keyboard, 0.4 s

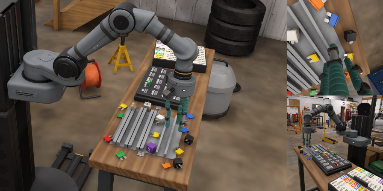R 213 853 1105, 3 99 -11, 100 -2 6, 44. Base. Camera 927, 6 55 83, 99 -11 0

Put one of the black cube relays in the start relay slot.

> d2 f18 s95 k4 q30 j4
